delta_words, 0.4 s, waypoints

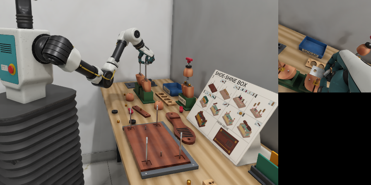R 40 297 1398, -12 96 26, 98 7 20, 9, tips 17 30 106, 18 63 109, 6 45 63, -11 43 56, -22 42 51. Base. Camera 536, 0 33 94, 100 1 0

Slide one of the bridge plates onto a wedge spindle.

R right 1 down 66 tipaway 0 close 9t500505496i501493497m500500500r500500500l500500500 B500500500
